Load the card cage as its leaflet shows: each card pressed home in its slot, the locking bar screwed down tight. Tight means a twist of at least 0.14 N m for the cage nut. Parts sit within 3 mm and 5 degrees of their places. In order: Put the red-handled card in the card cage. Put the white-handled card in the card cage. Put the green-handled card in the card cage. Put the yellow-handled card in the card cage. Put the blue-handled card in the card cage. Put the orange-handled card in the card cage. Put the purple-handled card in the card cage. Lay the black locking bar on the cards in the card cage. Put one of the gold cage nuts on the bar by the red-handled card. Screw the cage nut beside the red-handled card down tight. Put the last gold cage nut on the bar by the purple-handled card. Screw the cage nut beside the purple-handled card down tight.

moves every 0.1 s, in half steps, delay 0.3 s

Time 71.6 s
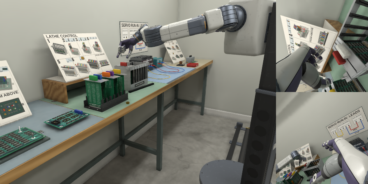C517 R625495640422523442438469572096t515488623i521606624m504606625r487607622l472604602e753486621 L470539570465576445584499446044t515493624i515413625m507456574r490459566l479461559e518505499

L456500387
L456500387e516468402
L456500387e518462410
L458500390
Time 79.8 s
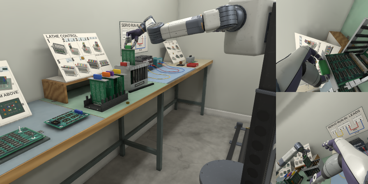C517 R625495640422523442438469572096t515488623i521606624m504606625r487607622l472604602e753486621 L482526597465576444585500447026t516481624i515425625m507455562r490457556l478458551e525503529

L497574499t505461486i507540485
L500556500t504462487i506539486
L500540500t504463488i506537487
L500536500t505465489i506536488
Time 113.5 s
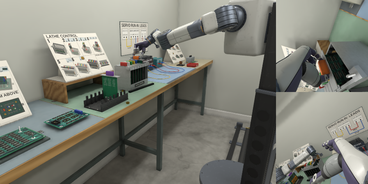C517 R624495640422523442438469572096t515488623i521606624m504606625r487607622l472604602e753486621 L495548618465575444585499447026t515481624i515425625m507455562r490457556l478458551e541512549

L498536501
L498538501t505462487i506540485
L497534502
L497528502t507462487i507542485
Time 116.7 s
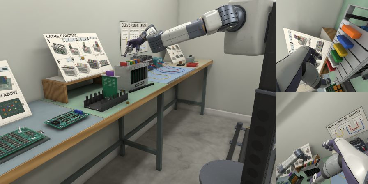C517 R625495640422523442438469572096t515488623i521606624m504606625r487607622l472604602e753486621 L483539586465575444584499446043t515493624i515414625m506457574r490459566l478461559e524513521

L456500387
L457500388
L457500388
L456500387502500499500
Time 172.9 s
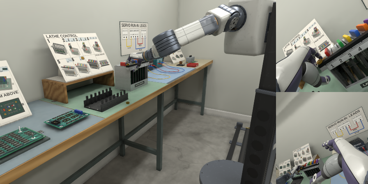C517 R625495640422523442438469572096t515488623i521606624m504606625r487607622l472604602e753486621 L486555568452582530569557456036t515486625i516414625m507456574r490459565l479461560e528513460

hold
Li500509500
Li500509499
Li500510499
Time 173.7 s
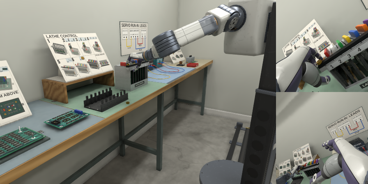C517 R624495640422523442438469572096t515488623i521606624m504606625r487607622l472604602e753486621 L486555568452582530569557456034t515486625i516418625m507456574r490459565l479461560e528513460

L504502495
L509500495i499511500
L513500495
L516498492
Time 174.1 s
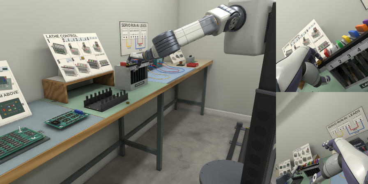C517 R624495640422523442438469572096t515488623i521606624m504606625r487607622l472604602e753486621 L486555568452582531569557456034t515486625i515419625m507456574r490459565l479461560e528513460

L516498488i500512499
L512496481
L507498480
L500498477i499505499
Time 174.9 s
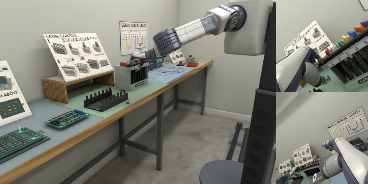C517 R625495639422523442438468572096t515488623i521606624m504606625r487607622l472604602e753486621 L490554564452582530569557456028t515486625i515429625m507456574r490459565l479461560e529510457

L478502499i500493501
L478504506i499491501
L479508515i499489501
L486508520i500489500
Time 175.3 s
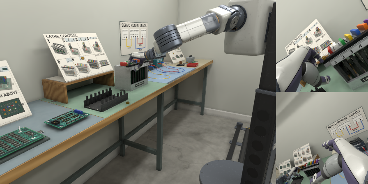C517 R625495640422523442438468572096t515488623i521606624m504606625r487607622l472604602e753486621 L488553562452582531569557456029t515486625i516428625m507456574r490459565l479461560e529508455

L494506522i501490500
L503504524
L506502522i502498500
L509502515i502502500
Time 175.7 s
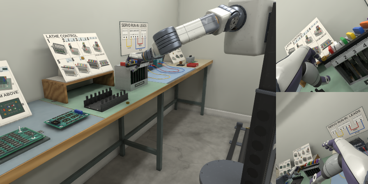C517 R624495639422523442438468572096t515488623i521606624m504606625r487607622l472604602e753486621 L484555564451582530570557456034t515486625i513417625m507456574r490459565l479461560e528510457

L511500510i502504500
L512500504i501506500
L514498501i501507500
L517496497i500508500
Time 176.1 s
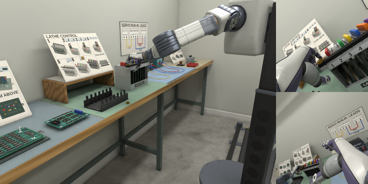C517 R625495640422523442438469572096t515488623i521606624m504606625r487607622l472604602e753486621 L486555567452582530569557456036t515486625i515413625m507456574r490459565l479461560e528513460

L517496494i500509500
L514494489i499511500e498484492
L511494484i499512500
L506494478i499512499
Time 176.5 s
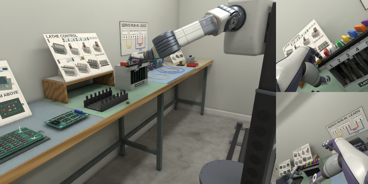C517 R624495640422523442438469572096t515488623i521606624m504606625r487607622l472604602e753486621 L488555568452582530569557456036t515486625i516414625m507456574r490459565l479461560e528513460

L499496475i498508499
L491496473i498509499
L487494470i497510499
L488494472i495511498
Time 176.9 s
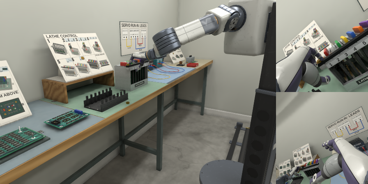C517 R625495640422522442438469572096t515488623i521606624m504606625r487607622l472604602e753486621 L490554566452582531569557455034t515486625i518418626m507456574r490459565l479461560e528511458

hold
Li493512498
L488496477i492512498
Lt500499500i491507498
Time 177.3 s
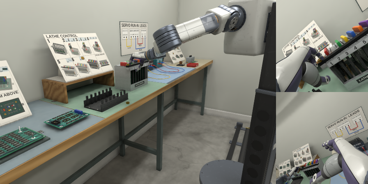C517 R625495641422522442438469572096t515488623i521606624m504606625r487607622l472604602e753486621 L490554565454583532568556453034t515486625i521418626m507456574r490459565l479461560e528508456

L496494489t500489500i493500499
L506490510t501487498i496512498m500500499r500500499l500500499
L506484517502490499500t502472493i499529494m500500497r500500497l500500497
L503480512501488495500t504462484i503545485
L495480508497484488500t505460480i506541480m500500497r500500497l501500497
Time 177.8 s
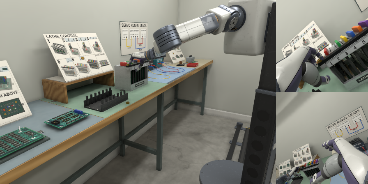C517 R625495641422522442438469572096t515488623i521606624m504606625r487607622l472604602e753486621 L490554566453583531568556453029t515480625i519418626m507456574r490459565l479461560e528510458

L486478508493480481500t503474487i504524487m500500497r500500497l501499497
L481476507492478475500t498519506i498484506m499501503r500501503l500500502
L480480505493476472500t498520506r500501503l500500502
L479486503493476472500t499520505r500501503l500501503
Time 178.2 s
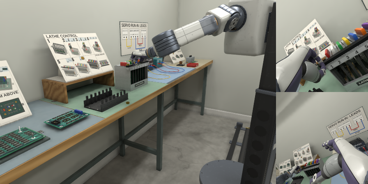C517 R624494639422523442438468571096t515488623i521606624m504606625r487607622l472604602e753486621 L490551567455585527574553458000t517456618i517447619m507456571r490459562l479461557e527513461

L480490505491478473500m500499502r500500502l500500502
L480494505491478473500t500503501
L480496505491476473500
L479496503491476473500
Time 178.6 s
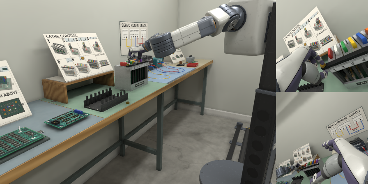C517 R624495639422523442438469572096t515488623i521606624m504606625r487607622l472604602e753486621 L487548568468593517588536469013t515472624i516433625m506457573r490460564l479461558e525515469

L479494503491476473500t500499500
L481498504492478475500
L484500505494480478500
L488508503495486484500
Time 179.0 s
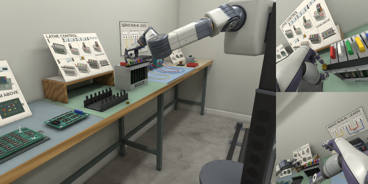C517 R625495640422523442438469572096t515488623i521606624m504606625r487607622l472604602e753486621 L484547569484599507597517482017t515476625i515431625m506456574r490460566l479461560e523517479

L494516501
L497518499
hold
hold
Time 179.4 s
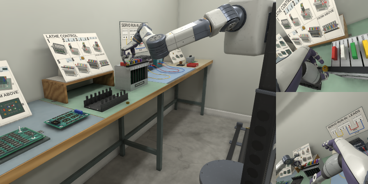C517 R625495640422523442438469572096t515488623i521606624m504606625r487607622l472604602e753486621 L481547570500600501600501495016t515475624i515431625m506456574r490460566l479461560e522517488

hold
Lt500499500
L500502500t500495500i500503500
L501504497497498499500t500495500e497494499
Lt500495500i500504500
Lt500496500i500504500
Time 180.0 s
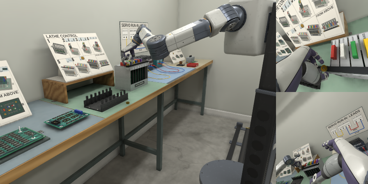C517 R625495640422523442438469572096t515488623i521606624m504606625r487607622l472604602e753486621 L481549570500600501600500496016t515475624i515431625m506456574r490460566l479461560e522518488

Lt500498500
Lt500501500i500504500
L498500501i500504500
Lt500496499i500502499
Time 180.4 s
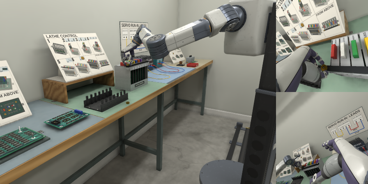C517 R625495640422523442438469572096t515488623i521606624m504606625r487607622l472604602e753486621 L481550569500600499600500496009t515470625i516435626m506456574r490460566l479461560e522517488

Lt501488497i501509497m500500498r500499498l500500498
L501500502500504500500t501481494i502515494m500500497r500500497l501500497
L500500500501522502500t502480493i503517494
L500500500501542502500i503517494m500500497r500500497l501499497
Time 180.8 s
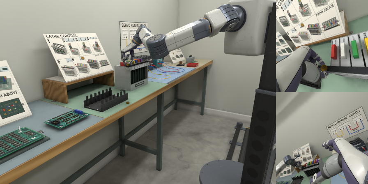C517 R625495640422523442438469572096t515488623i521606624m504606625r487607622l472604602e753486621 L481550569500600499600500496008t515469625i516438625m506456574r490460566l479461559e522517488

L499498498500552500500t501484495i502514495m500500497r500500497
L499500498500554500500t500483494i502516494m500500497l500500498
L497500499502556499500t500485495i503515495m500500497r500500497l500500498
L498500501502556499500t499483494i503516494m500500497l500500498
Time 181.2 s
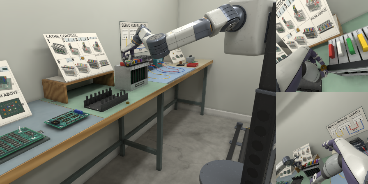C517 R625495640422523442438469572096t515488623i521606624m504606625r487607622l472604602e753486621 L481550569500600499598500478006t516468624i516439625m506456571r491460562l479460556e522517484

L500498500500554500500t498482494i503517494m500500497r499499497l500499498
L500500500500554500500m500500497l500499498
L496500498500556500500t497483494m500500497
L495500496502552499500t496483494m500500497r500499499l500499499
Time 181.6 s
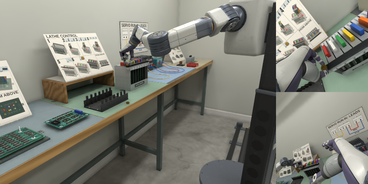C517 R625495640422523442438468572096t515488623i521606624m504606625r487607622l472604602e753486621 L481550569500600500582500443005t519467624i516439625m506456567r491460559l479460553e522513476

L495500496501534502500
hold
L492500495500502500500t494484494m500499499r500499499
L492500495
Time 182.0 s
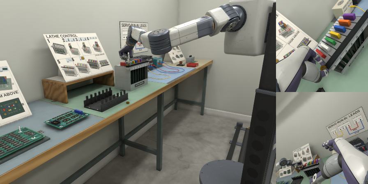C517 R625495640422523442438469572096t515488623i521606624m504606625r487607622l472604602e753486621 L481550570500600500555500416003t520466624i516441625m506456563r490459557l478459552e523511472

hold
Lt497492498i501508498
Lt501500500i500501500m500501500
Lt500502500i500498500
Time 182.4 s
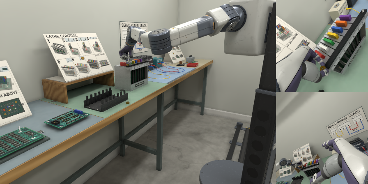C517 R625495640422523442438469572096t515488623i521606624m504606625r487607622l472604602e753486621 L482550570500600500554500416003t519466624i516441625m506455562r490458556l478459551e523511472

Lt499504500i500496500
hold
hold
Lt499501500
Lt498502500i499499500m500501504r500501502l500501502
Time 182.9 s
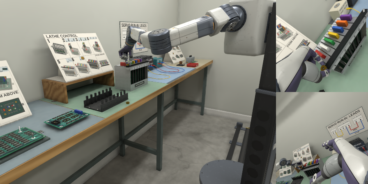C517 R625495640422523442438469572096t515488623i521606624m504606625r487607622l472604602e753486621 L481550570500600500554500416008t521469624i516438625m506455562r490458556l478459551e523511472

Lt497502500i499498500m500501506r500502506l500501503
Lt497502500i499497500m500501509l501503504
Lm500500506l501501505
Lt498501500m500500505r500500502
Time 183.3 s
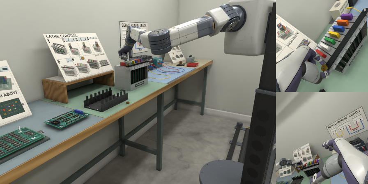C517 R625495640422523442438469572096t515488623i521606624m504606625r487607622l472604602e753486621 L481550569500600500554500416012t518472624i515435625m506457566r490459559l478459553e523511472

Lr500500502l500500503
Lm500500502r500500502
Lm500499502r500500502l500500502
Lr500500502
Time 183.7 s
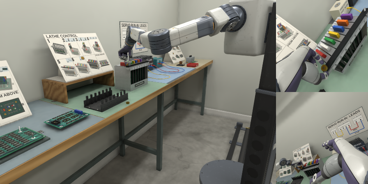C517 R625495640422523442438469572096t515488623i521606624m504606625r487607622l472604602e753486621 L481550569500600500554500416014t516473624i515433625m507457572r490460563l479461558e523511472

L500498500
L502494499
L503494501500480500500
L502496499499446498500
L501498502499420498500
L499498503500410500500
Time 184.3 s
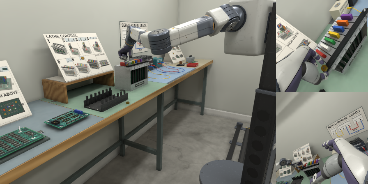C517 R625495640422523442438469572096t515488623i521606624m504606625r487607622l472604602e753486621 L481549569500600500554500416014t515473624i515433625m507456574r490460566l479461560e523511472

L499500503498408501500e494520557
L500500500498408501500
L500502500498426501500
L500504500498460501500
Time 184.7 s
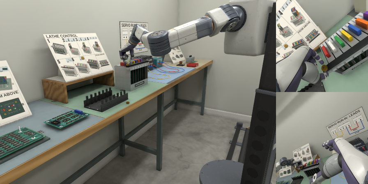C517 R625495639422523442438468572096t515488623i521606624m504606625r487607622l472604602e753486621 L481549569501600500586499449014t515473624i515433625m507456574r490460566l479461560e522513477

L500504500
hold
hold
L500502500
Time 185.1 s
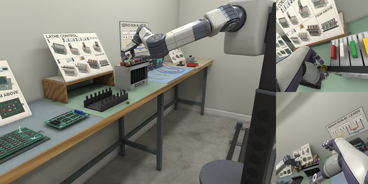C517 R625495640422523442438469572096t515488623i521606624m504606625r487607622l472604602e753486621 L481549569500600500600500496014t515473624i515433625m507456574r490460566l479461560e522517488

hold
hold
hold
L500500500502500499500t500496500i500505500
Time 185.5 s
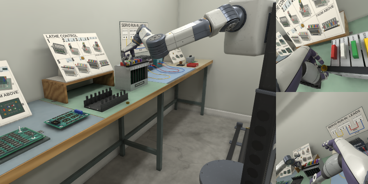C517 R625495640422523442438469572096t515488623i521606624m504606625r487607622l472604602e753486621 L481550569500600499600500496014t515473624i515433625m507456574r490460566l479461560e522517488

L500502500
Lt500496500i500505500
Lt500496500i501505500
Lt500499500i500501500
Lt501489497i502512496m500500499r500500499l500500499
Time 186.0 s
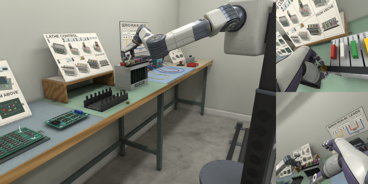C517 R625495640422523442438469572096t515488623i521606624m504606625r487607622l472604602e753486621 L481550569500600500600500496008t515470624i515437626m507456574r490460566l479461560e522517488

Lt502476491i504524490m500500497r500500497l500500497
L500500500500502500500t504467485i507532484l501500497
L501500497501516502500i506531484m500500497r500500497
L500500496501532502500i506532484m500500497r500500497l501499498
L500498496500540500500m500500497l501500498
L498498497500540500500t502469486m500500497r500500497l500500498
L498500497500526500500t500469486m500500497r500500497l500500498
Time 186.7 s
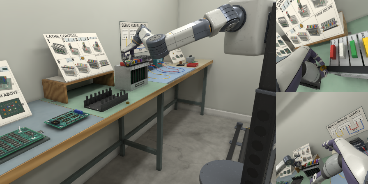C517 R625495640422523442438469572096t515488623i521606624m504606625r487607622l472604602e753486621 L481550570500600500600500492004t516467624i516440625m507456571r490460563l479461557e522517487

L499500498500512500500
Lt497469485m500500497r500499498l500499498
hold
Lt497469486m500500497l500499498
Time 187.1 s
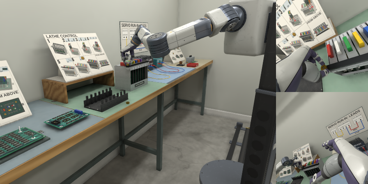C517 R625495640422523442438469572096t515488623i521606624m504606625r487607622l472604602e753486621 L481550569500600500595500468004t520467624i516440625m507456567r490460559l479460554e522515480

Lm500499498r499499499
L499498498500502500500
L498500497500512500500
L497500495500522500500t496469486m500500499r500499499l500499499
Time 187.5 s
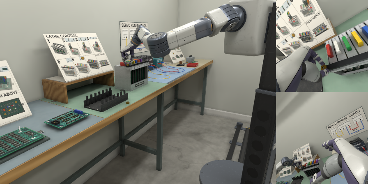C517 R625495640422523442438469572096t515488623i521606624m504606625r487607622l472604602e753486621 L481550569500600500595500467004t520467624i516440625m507456564r490459557l478459552e522515480

L497498495500518500500
hold
L498500497500502500500
hold
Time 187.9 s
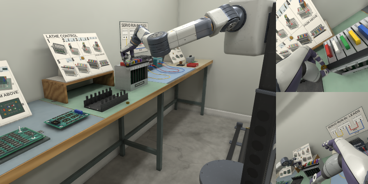C517 R625495640422523442438469572096t515488623i521606624m504606625r487607622l472604602e753486621 L481550569500600500591500459005t521467624i516440625m507455563r490458556l478458551e522514479

Lt494469485i506532483r500499500
L497500495500508500500
L497500495500520500500
L497498495500522500500
hold
Lt494469486
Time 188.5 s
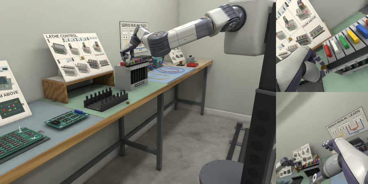C517 R625495640422523442438469572096t515488623i521606624m504606625r487607622l472604602e753486621 L481550569500600500590500456004t520466624i516440625m507455562r490457556l478458551e522514477

hold
hold
L496500498500512500500
L496500498500524500500
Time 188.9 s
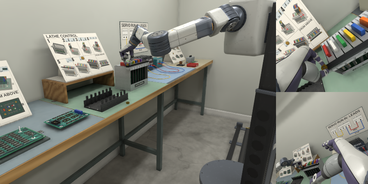C517 R625495640422523442438469572096t515488623i521606624m504606625r487607622l472604602e753486621 L481550569500600500585500448005t519467624i516440625m507455562r490457556l478458551e522513476

L496500498500520500500
Lt493469485i506533483
hold
hold
